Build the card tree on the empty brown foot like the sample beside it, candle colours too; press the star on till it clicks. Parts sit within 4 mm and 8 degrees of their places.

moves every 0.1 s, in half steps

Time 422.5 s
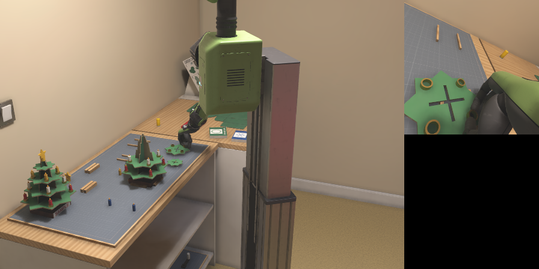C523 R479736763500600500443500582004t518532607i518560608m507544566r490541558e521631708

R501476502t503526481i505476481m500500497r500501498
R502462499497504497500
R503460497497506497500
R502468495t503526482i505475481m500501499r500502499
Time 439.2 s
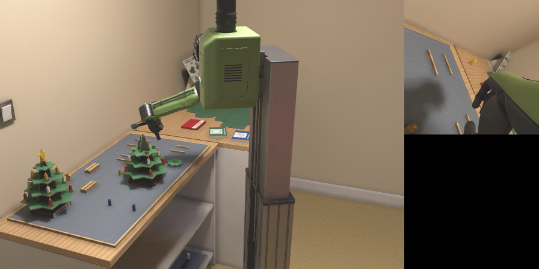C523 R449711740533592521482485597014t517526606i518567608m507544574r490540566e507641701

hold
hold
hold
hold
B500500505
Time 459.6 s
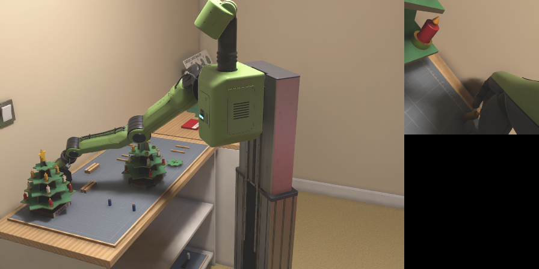C523 R347736676506597525403500525013t518527607i517566608m506544574r490540566e438668655

hold
Ri501495500
Ri501495500
Rt500501500i501495500
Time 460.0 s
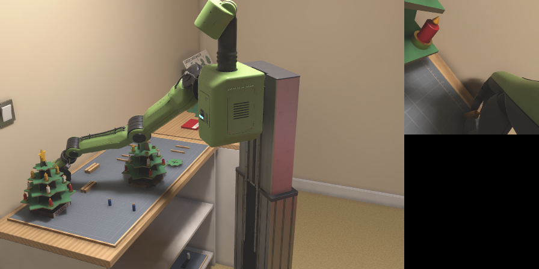C523 R347736676506597525403500525005t518532607i518560608m506544574r490540566e438668655

Rt500502500i500495500
Rt500503500i500495500
Rt500500499i500499499
Rt500502498i500498498m500500499r500500499
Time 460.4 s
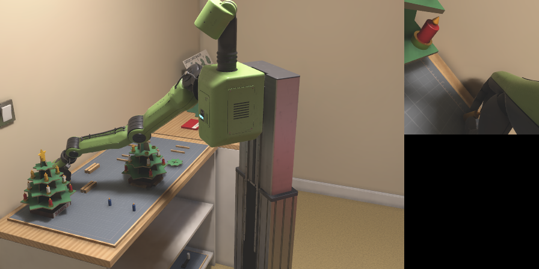C523 R347736676506597525403500525002t517533607i518557609m506543574r490540566e438668655

Rt501503497i501497497m500500497r500500497
hold
Rt500503499i501496498m500500497r500500497
Rm500500497r500500497
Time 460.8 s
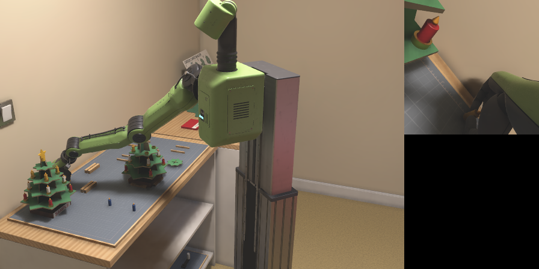C523 R347736676506597525403500525001t518534605i519557607m506544571r490540563e438668655

R500500500m500500497
R500498500m500500497r500500497
R500488500502500500500
R502472498504500499500m500500497r500501498
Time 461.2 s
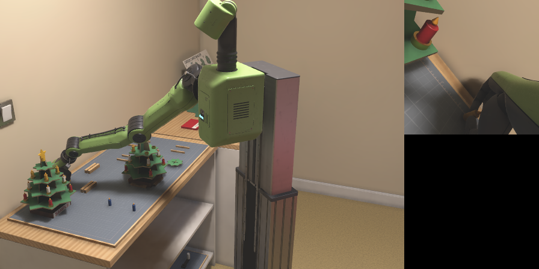C523 R347736676506597525403500525001t518534606i519557608m506544567r490540559e439668655

R511450492506500501500
R524430484508500503500
R540418470508498503500m500501499r500501499
R554416452508494503500
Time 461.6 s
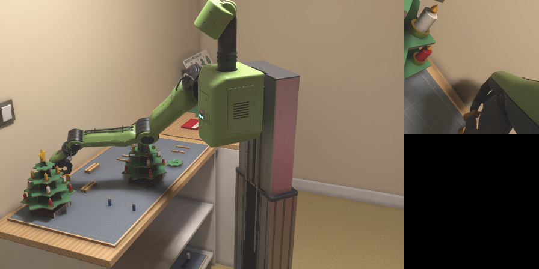C523 R352723673504595530403497524001t518534606i519557608m506544565r490542558e447672662

R555420436508488501500
R550424424506484499500
R535428416504482497500
R524432414502480498500
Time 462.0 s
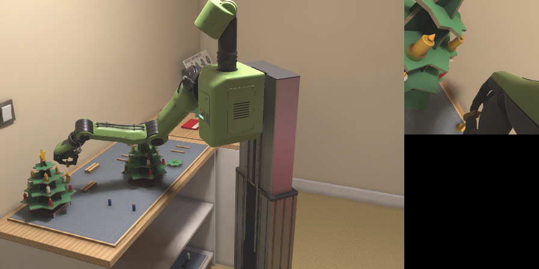C523 R362707659500594535401495514001t518534606i519557608m506545564r490542558e453676665

R517440423502480498500
R515450437502484498500
R510464458500488498500
R506478473500492498500
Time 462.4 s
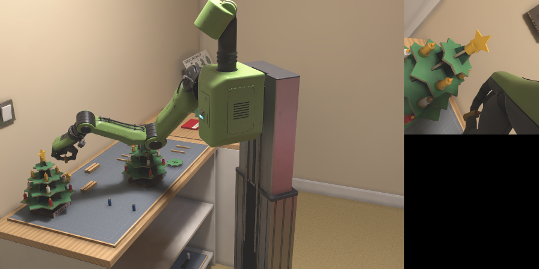C523 R365696646497593536400496502001t518534606i519557608m506545564r490542558e452677660

R504492487
hold
hold
hold
B492500500
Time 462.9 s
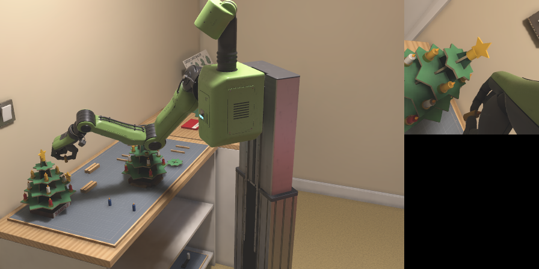C523 R365695645497593536400497500001t518534606i519557608m506545564r490542558e452678659

B478500500
B462500500
B450500500
B443500500
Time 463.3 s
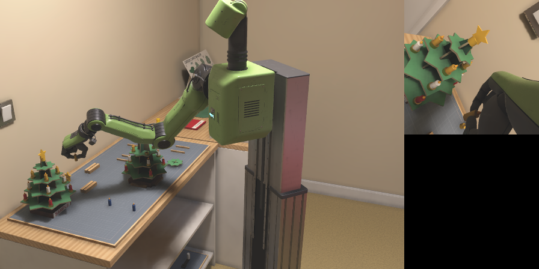C523 R377695650497593536400497500001t518534606i519557608m506545564r490542558e464678664

R502496500 B442500500
R498500498 B448500500
B460500500
B475500500
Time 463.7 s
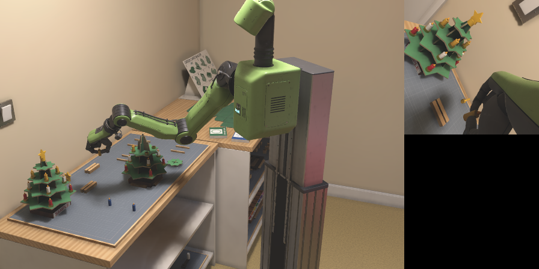C523 R398694659497593535400496500001t518534606i519557608m506545564r490542558e483678673

B491500498
B500500489
B502500476
B500500460
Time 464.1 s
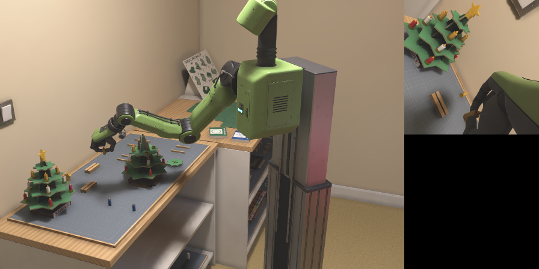C523 R400695664498593536400497503001t518534606i519557608m506545564r490542558e487678676

R505496505 B500500447
R507496505 B500500436
R500500502 B500500429
R498502501500500500500 B500500425
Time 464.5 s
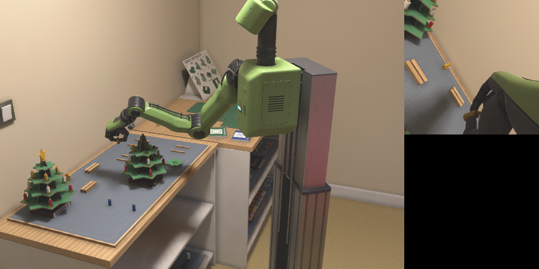C523 R412695692504593536402497520001t518534606i519557608m506545564r490542558e499678689

B500500423
B500500423
B500500427
B500500434
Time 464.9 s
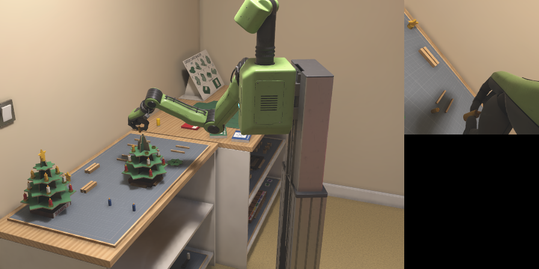C523 R432695724512593534409496541001t518534606i519557608m506545564r490542558e517678702

B500500445
R499500498 B500500457
B500500470
R499500498 B500500485
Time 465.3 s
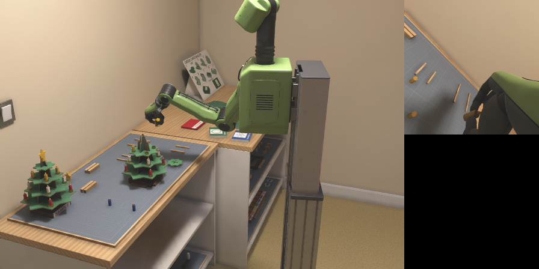C523 R448695740516593532415496553001t518534606i519557608m506545564r490542558e529678707

R497498497
hold
hold
hold
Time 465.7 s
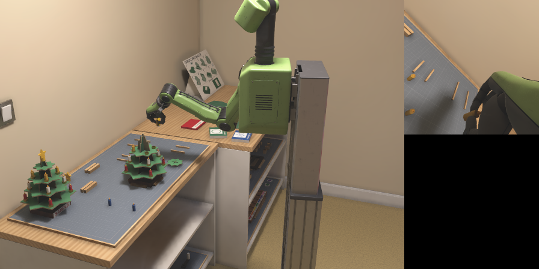C523 R448695741516593532416497553001t518534606i519557608m506545564r490542558e529678707

hold
R497502490500496500500
R491504477497492500500
R484506456497486500500
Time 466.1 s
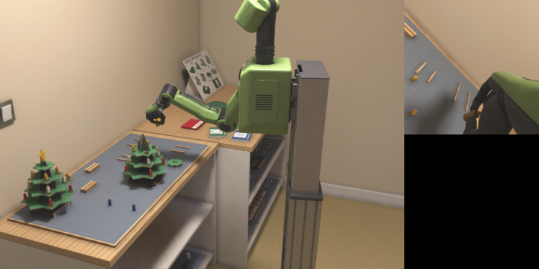C523 R448695739515594532414497551001t518534606i519557608m506545564r490542558e529678706

R476506437496480501500
R472504417496474501500
R468502404494470502500
R466500398494466502500
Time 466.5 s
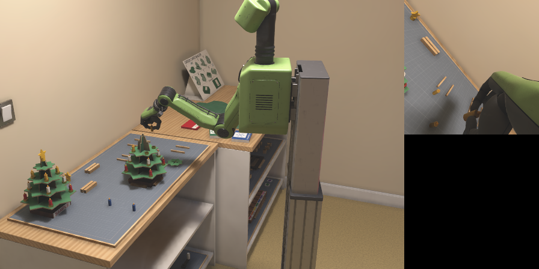C523 R442696723509595531407498536001t518534606i519557608m506545564r490542558e526683697

R468496397495466504500
R470490400495468504500
R475488406497472505500
R481488422497476505500
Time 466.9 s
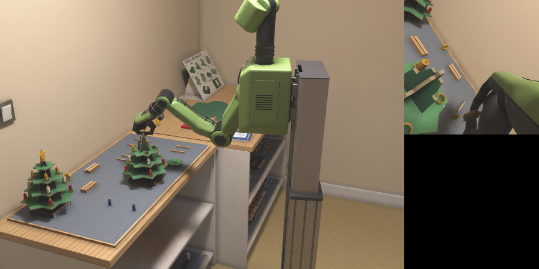C523 R436694703500596529401496514001t518534606i519557608m506545564r490542558e522687684

R485488436497480505500
R489492457498486504500
R494494474498492504500
R497498487
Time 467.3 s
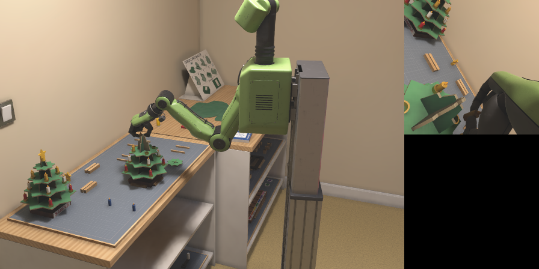C523 R433692694494596528400492503001t518534606i519557608m506545564r490542558e520688677

hold
hold
hold
R498512501499502496500
R497526503496502493500
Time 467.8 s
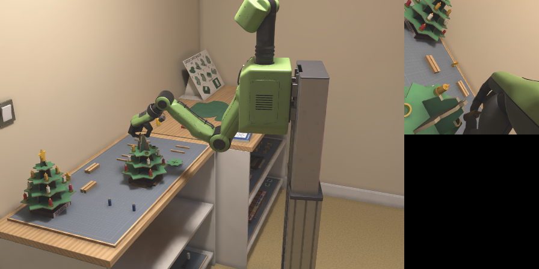C523 R433693693494596527400493503001t518534606i519557608m506545564r490542558e520688677

R498526501
R500520500
R500520500
R500522500
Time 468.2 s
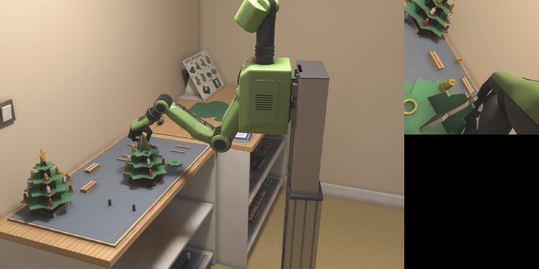C523 R433698693497597526400495504001t518534606i519557608m506545564r490542558e521689676

hold
hold
R500500500
hold
Rt501502500i500497499
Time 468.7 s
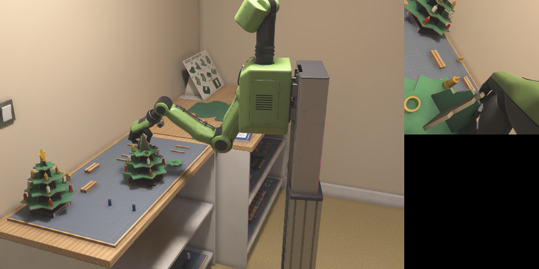C523 R433700693497597526400495504001t518534606i519557608m506545564r490542558e522689676

Rt500501500i500499500
Rt500499500i500501500
Rt500498500i500502500
Rt500496501i500503499
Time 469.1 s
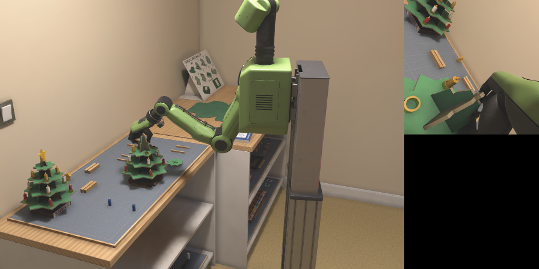C523 R433700693497597526400495504003t518533606i519558608m506545564r490542558e522689676

Rt500495501i500504499
Rt500495500i499507500m500499504r500499504
Rt500498499m500499507r500499505
Rm500499507r500498506
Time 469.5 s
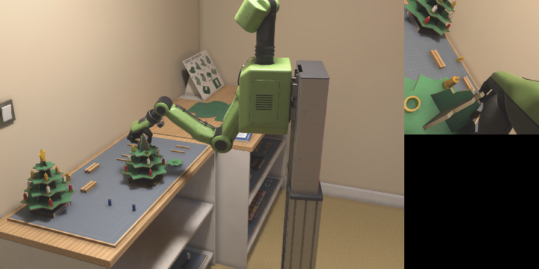C523 R433700693496597526400495504012t518528606i518565608m506544568r490541561e522689676

Rm500500505r500499505
R500498500m500500503
R500488500m500500502
R500480506502502499500t500499500r500500501
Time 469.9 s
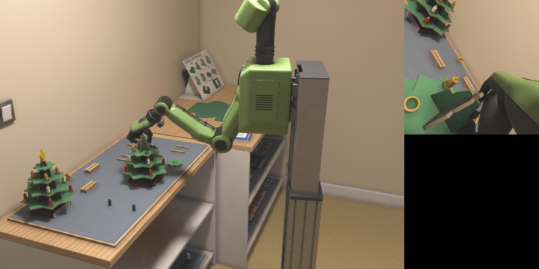C523 R433699693496597526400495504012t518528606i518566608m506543573r490540565e522689676

R498494528505504496500m500500501
R498518557507508496500
R502542580512510495500
R505556593513510497500
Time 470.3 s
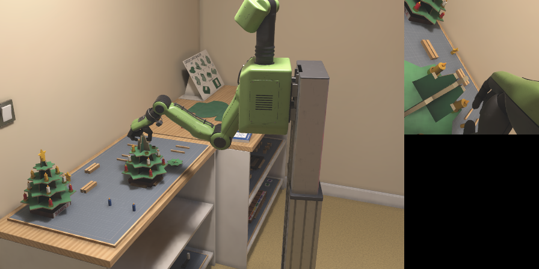C523 R433702703500595531400498508012t518527606i518566608m506543574r490540566e522687682

R510564596513510497500
R513566593513508497500
R518570587512508495500
R519570578509506498500
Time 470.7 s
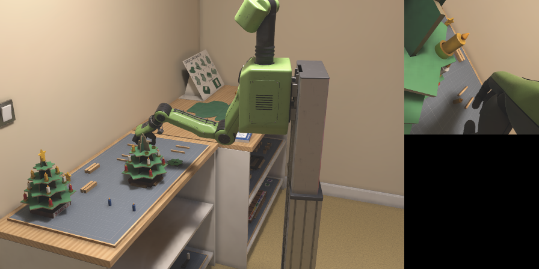C523 R435715723505592539401500515012t518527606i518566608m506543574r490540566e527686691

R522566563507504499500
R519554547504502499500
R515536530504502499500
R509524516
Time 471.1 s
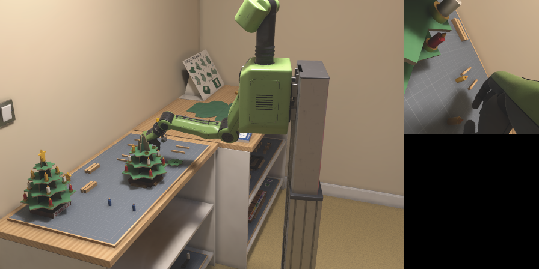C523 R439727733507591542401500517012t518527606i518566608m506543574r490540566e531686695

R504512507
hold
R500498500
hold
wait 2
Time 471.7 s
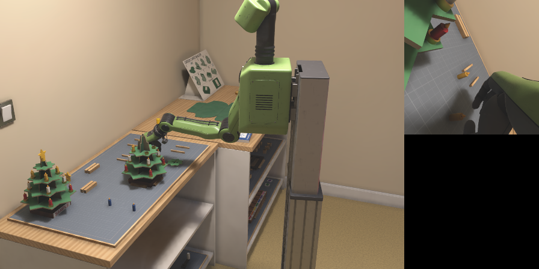C523 R440728734507590542401500517012t518527606i518566608m506543574r490540566e531686695

R500508500500500500500
R500516500500498500500
R499528498
R500532500500498500500
